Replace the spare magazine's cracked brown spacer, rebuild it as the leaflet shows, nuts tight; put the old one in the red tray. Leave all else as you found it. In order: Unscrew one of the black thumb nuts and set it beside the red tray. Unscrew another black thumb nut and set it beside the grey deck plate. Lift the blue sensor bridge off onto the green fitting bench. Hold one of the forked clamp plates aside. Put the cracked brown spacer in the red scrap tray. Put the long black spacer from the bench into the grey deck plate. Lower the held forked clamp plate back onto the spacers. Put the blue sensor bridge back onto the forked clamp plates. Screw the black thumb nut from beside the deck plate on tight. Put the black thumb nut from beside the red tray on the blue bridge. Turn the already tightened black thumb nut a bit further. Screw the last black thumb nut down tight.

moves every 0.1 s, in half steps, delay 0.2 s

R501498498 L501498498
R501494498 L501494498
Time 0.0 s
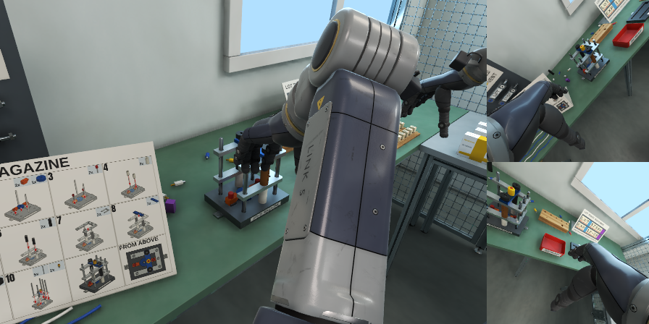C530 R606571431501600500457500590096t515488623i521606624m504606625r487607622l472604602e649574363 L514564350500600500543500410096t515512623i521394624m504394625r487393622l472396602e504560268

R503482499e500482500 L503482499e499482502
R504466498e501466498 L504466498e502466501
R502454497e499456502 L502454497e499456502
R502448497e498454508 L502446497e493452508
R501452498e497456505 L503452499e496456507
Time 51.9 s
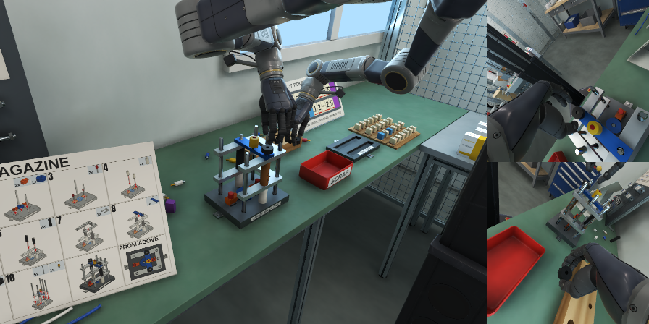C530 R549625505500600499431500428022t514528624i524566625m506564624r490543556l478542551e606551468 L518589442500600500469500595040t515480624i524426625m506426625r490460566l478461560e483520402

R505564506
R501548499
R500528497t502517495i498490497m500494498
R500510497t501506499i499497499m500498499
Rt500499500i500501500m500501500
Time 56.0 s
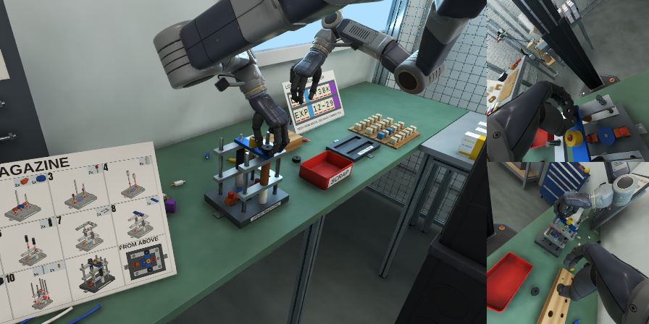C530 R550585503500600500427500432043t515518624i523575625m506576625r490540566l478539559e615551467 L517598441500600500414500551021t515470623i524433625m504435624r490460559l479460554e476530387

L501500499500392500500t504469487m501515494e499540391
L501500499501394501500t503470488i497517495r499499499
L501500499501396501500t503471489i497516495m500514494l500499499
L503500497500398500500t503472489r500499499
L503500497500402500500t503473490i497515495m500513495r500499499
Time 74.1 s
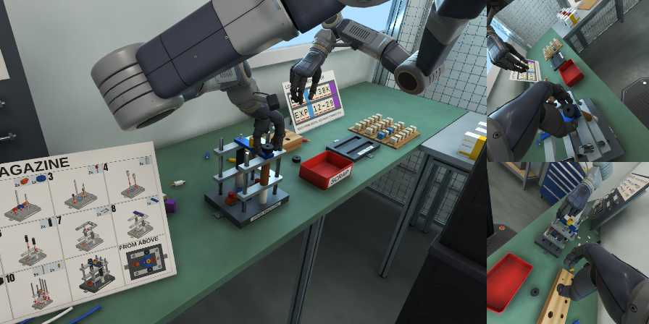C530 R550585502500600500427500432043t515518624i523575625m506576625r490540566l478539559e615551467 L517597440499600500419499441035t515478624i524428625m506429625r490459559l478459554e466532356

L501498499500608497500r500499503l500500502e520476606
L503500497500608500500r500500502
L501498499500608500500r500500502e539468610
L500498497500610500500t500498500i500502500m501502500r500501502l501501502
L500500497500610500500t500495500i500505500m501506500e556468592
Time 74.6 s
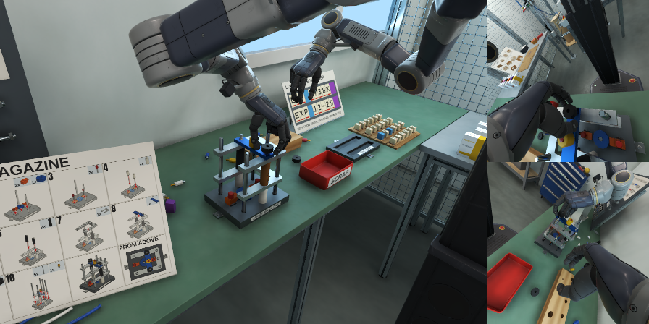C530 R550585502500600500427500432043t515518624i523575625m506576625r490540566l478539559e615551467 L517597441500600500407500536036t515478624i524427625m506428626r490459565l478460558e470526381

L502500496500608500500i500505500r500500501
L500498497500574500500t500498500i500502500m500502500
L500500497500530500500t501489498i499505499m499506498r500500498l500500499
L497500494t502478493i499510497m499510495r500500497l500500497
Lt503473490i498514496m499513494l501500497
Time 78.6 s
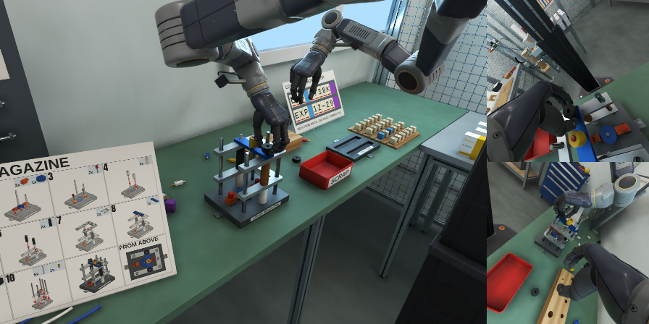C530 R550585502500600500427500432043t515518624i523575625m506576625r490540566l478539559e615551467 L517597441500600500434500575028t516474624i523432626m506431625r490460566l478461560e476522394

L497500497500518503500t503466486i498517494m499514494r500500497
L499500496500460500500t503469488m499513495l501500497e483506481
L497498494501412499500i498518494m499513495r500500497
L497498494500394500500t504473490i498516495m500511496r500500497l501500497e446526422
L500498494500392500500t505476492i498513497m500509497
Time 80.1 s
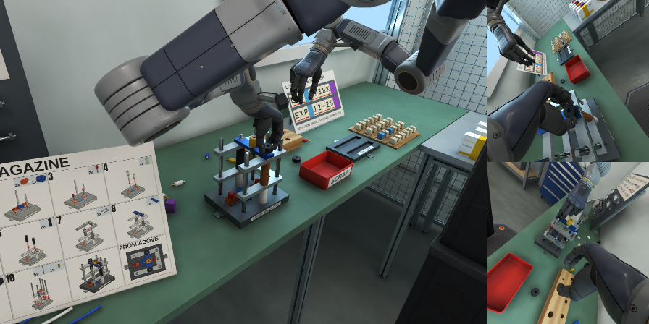C530 R550585502500600500427500432043t515518624i523575625m506576625r490540566l478539559e615551467 L517597440500600499441499419023t515471624i524432626m506434625r490458556l478459551e468535352

L504500499501408501500t503490497m500503499
L503498500501430501500t502495499i499504499m500502500r500501500
L501498501501464501500t500499500i501500500m500499500
Lt500501500i501498500m500498500
Lt500502500i500496500m500497500
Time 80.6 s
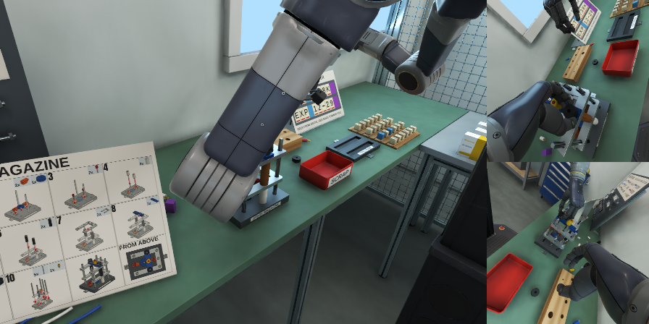C530 R550584502500600500427500432043t515518624i523575625m506576625r490540566l478539559e615551467 L517597440501600500510500401025t515473624i524433625m506434625r490457556l478458551e492556341

Lt501503500i500495500m500496500
Li500496500
Lt501502500
hold
Lr500500501l500501501
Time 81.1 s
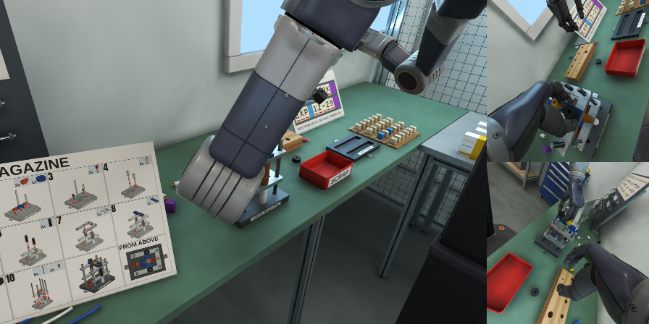C530 R550585502500600500427500432043t515518624i523575625m506576625r490540566l478539559e615551467 L517597441500600500512500401033t515477624i524427625m506430625r490458556l478458551e494557341

L500500497500508500500t500501500m500499500r500500502
L502502496499544501500t500501500r500501506l501502505
L500502494499578501500m500498501r500501505l501501504
L497498497500588500500t500501500i499500500r500501503l500500505
L497496500500586497500r500500502l500500504
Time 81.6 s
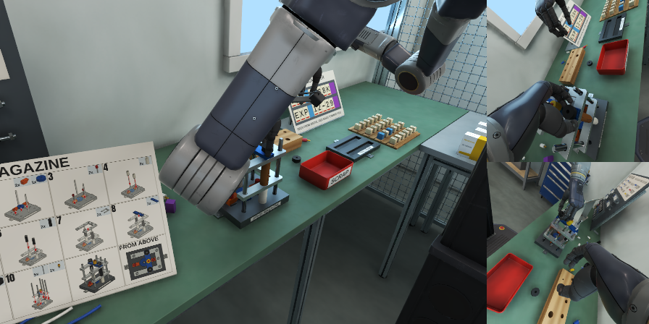C530 R550585502500600500427500432043t515518624i523575625m506576625r490540566l478539559e615551467 L518597440499600499489499401036t515478624i524427625m506429625r490459560l478460554e488554342

L499496499500584497500r500500502l501501504
L500496500501584499500
L501496501501584499500r500500502
L501498499501592499500r500500502
L501498499501602499500t500499500i500501500m500501500r500501502
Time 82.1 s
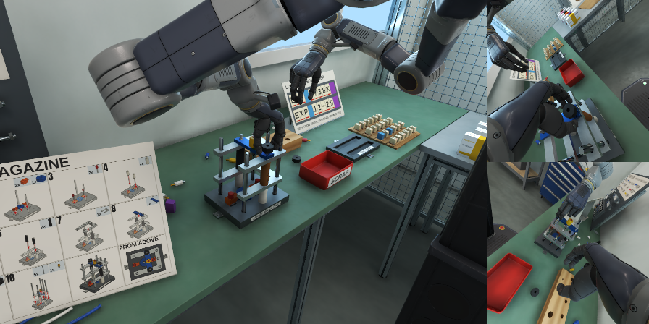C530 R549585502500600500427500432043t515518624i523575625m506576625r490540566l478539559e615551467 L517597440499600499425499434037t515479624i523427625m506427626r490459563l479461559e465531356

L501498499499608499500t500497500i500502500m500502500
L501498499499608499500t501490498i500505499m500505498r500500499l500499498e529472613
L501498499500608500500t500496499i500502499m500503499r500500501l500499500
L501498499501610501500t500501500i500501500m500501500e550468606
L503500497500610500500t499502501i500499501l500500501
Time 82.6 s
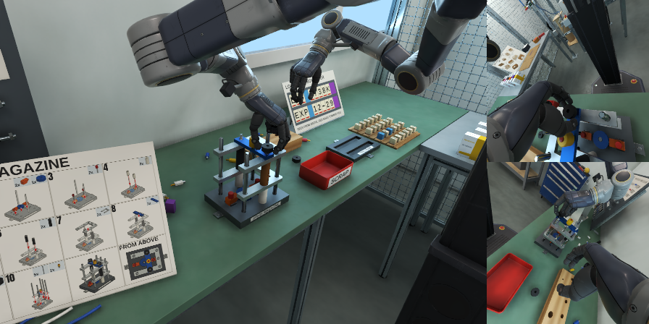C530 R550585502500600500427500432043t515518624i523575625m506576625r490540566l478539559e615551467 L517597441500600500406500534028t516474624i523430625m506431625r490460565l479461559e469526381

L502500496500608500500t501485497i499507499m500506498r500500499l500500499e558472582
L500500497500582500500t503469489i499515496m500514494r500500497l500500497
L499498499501540501500t504460482i498520493m500519492l501500497
L500498494501484501500t502465484i498517494m500516493r500500497
L499498493501428501500t502467486i498517495m499516494r500500497l501499498e465516458
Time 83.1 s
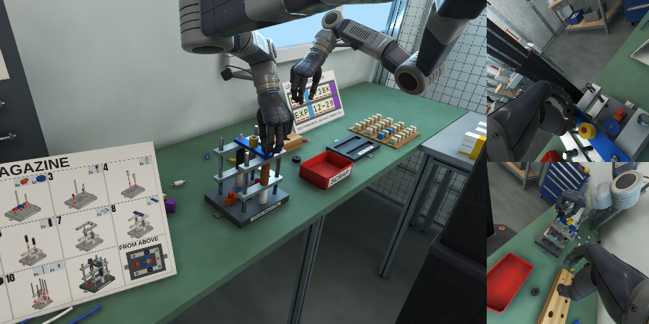C530 R550585502500600500427500432043t515518624i523575625m506576625r490540566l478539559e615551467 L518597441500600500467500594023t517471624i524433625m506433624r490460564l478460558e483519403

L500498494500398500500t502470488i498515496m499515495l500500498
L500498494500390500500t502475490i498512496m499512496r500500497l500500498e447528414
L502500496501390499500t501480493i498509497m500509497r500500497l500500498
L502500496501392499500t501486496i499506499m500506499l500499498e457530396
L500498497501390501500t501490497i499503499m500504499r500499497l500499498
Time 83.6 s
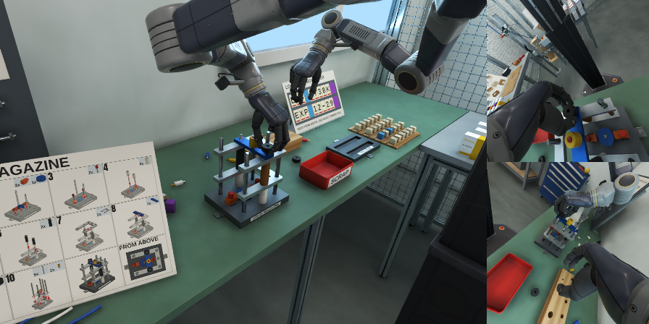C530 R550585502500600500427500432043t515518624i523575625m506576625r490540566l478539559e615551467 L517597441499600500411500546023t515471624i524434625m506433624r490460560l479460554e473523390

L501500499500390500500t501492498m500503499l500499498e479522395
L501500499500396500500t501494498i499502499m500503499
L500500497500406500500t501491498i500503500m500504499r500499499l500499499e501524421
L501500499500412500500t502485496i499506499m499507498r500498500e520542426
L501500499500414500500t503476492i499511497m499511496
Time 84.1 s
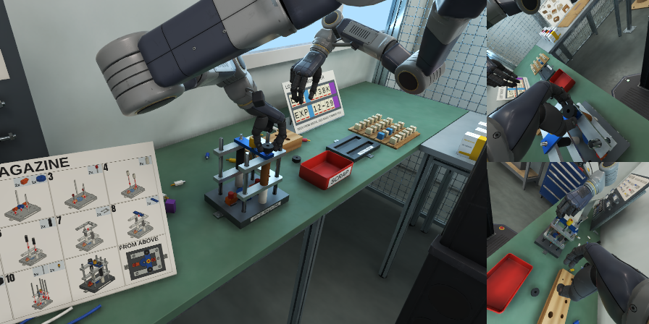C530 R550584502500600500427500432043t515518624i523575625m506576625r490540566l478539559e615551467 L517597440499600499414499449025t515472624i523433625m506433624r490459557l478459552e465530362

L501500499500416500500t503474491i498512497m499512496r499498500e553562445
L501500499501416501500t503476492i499511497r499499499
L500500500501412501500t503477493i499510498m500510497
L500500500499416501500t502484496i499506498m500507498
L499498501499446501500t500495499i499501500m500502500
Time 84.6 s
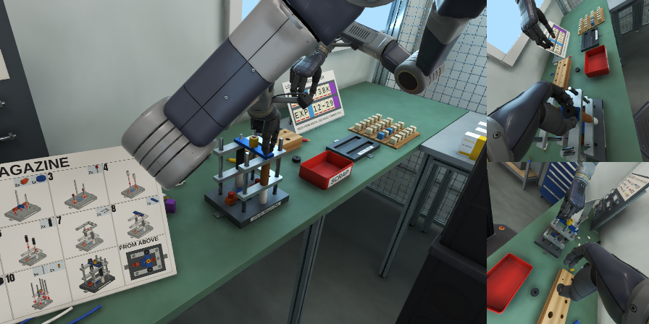C530 R550585502500600500427500432043t515518624i523575625m506576625r490540566l478539559e615551467 L518597440500600500479500402023t516472624i524435625m506434624r490457557l478458551e477545344

L499500499499488501500t500500499i499499500m500499500r500500501
L499502499499540501500t500501500i500497500m500497500
L499504496499578501500t500502500i500496500m500496500
L497502497499590501500t500502500i500496500m500496500
L497500497500588500500i500497500m500498500
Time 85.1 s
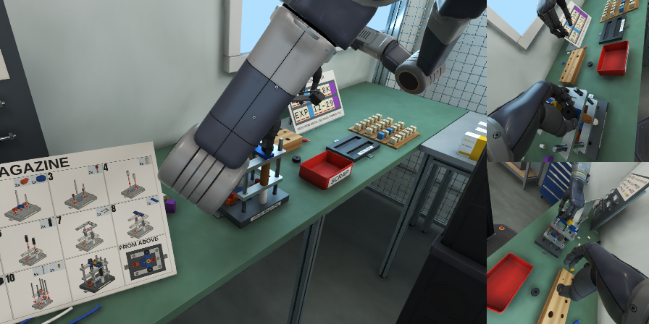C530 R550585502500600500427500432043t515518624i523575625m506576625r490540566l478539559e615551467 L518597441500600500489500401028t517475624i523433625m506432625r490457557l478458551e488553342

L499498499500584500500t500502500i500498500m500499500r500501502l500501501
L499498499500584500500t499502500i500498500m500499500r500502504l501502505
L501498499500586500500m500498500r500501503l500501503
L501498499499592499500r500502504l501502505
L501498499500600497500r500502504l501501504
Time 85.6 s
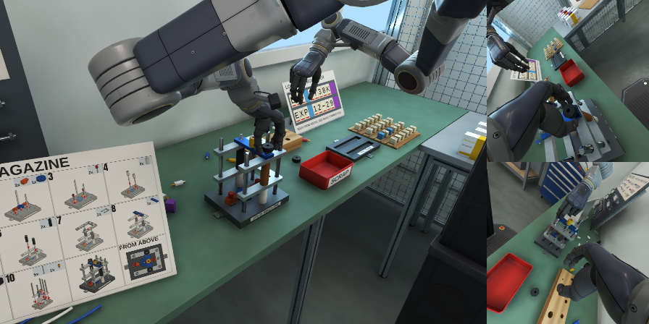C530 R550585502500600500427500432043t515518624i523575625m506576625r490540566l478539559e615551467 L517597440499600500420499440034t516478624i523429625m506429625r490459560l478460554e465531356

L501498499500608497500t500501500l501501504
L501498499500610500500r500500502e529472613
L501498499500610500500r500499502
L501498499500608500500t500499500l500500501e548468605
L500498497500608500500t500495500i500504500m501504500
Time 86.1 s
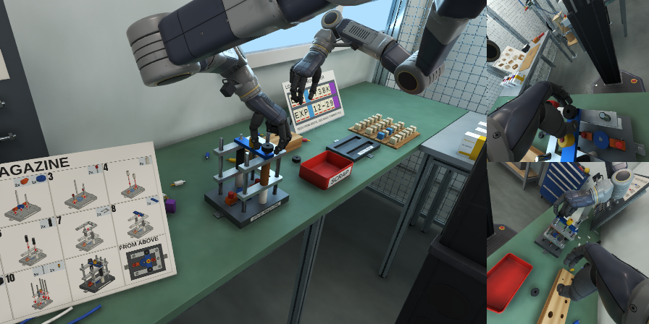C530 R550585502500600500427500432043t515518624i523575625m506576625r490540566l478539559e615551467 L517597440500600500406500534036t515479624i523428625m506428625r490460565l479461559e469526381

L500498497501608501500e557472581
L500500497500580503500t500495500i500504500m500504500
L499500499499536501500t500499500i501500500m499500500
L497500497500508500500t501487497i500506499m499505499r500500499l500500499
Lt502473490i499514496m500512495r500500497l501500497
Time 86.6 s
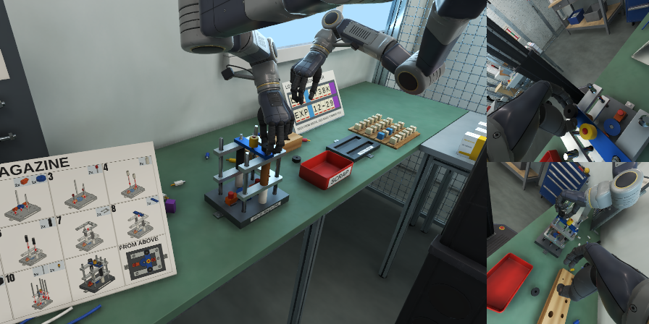C530 R550585502500600500427500432043t515518624i523575625m506576625r490540566l478539559e615551467 L518596441500600500466500594028t515474624i523431625m506432625r490460566l479461560e482519403

Lt503468487i498516495m500515494
Lt503472489m500512495r500500497
L499498496500488500500t504466486i497519494m500516494r500500497l501500497
L500498494501448501500t505464484i497520494m499518493e473510470
L500498494501410501500t506463483i496521493m499519493r500500497
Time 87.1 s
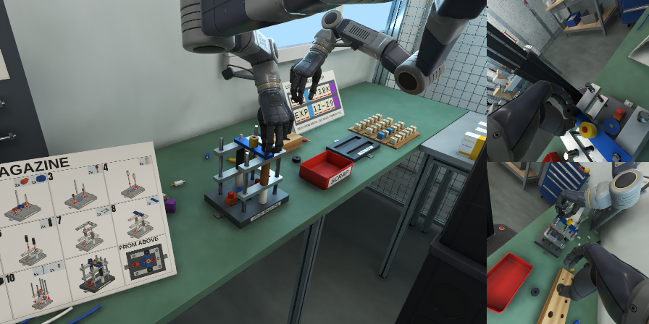C530 R550585502500600500427500432043t515518624i523575625m506576625r490540566l478539559e615551467 L518597441500600500466500594023t515470623i524433625m506433624r490460563l479461557e483519404

L499500496501394499500t506464484i496520494m499518493r500499497l500500498e448526421
L500500497501392499500t506467486i497517494m500515494l500500498
L500500497500392500500t505470488i498516495m501513495r500499497l500499498e456528400
L500500497500392500500t504474490i498514495m501512495
L500500497500392500500t504477492i497512496m501510496r500499498l500499499e473524392
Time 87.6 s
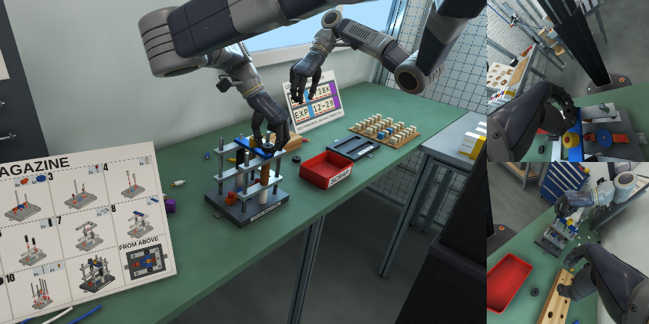C530 R550585502500600500427500432043t515518624i523575625m506576625r490540566l478539559e615551467 L517597441500600500406500534022t515471624i524434625m505435625r490459558l479461553e472524387

L500500497501392501500t504479493i497511497m500509497l500499499
L502500496501400501500t504480494r500499499
L502500496500410500500m500509497r499499499l500499499e514538423
L500500497500414500500t503479493
L503500497500416500500t503478493e543556443
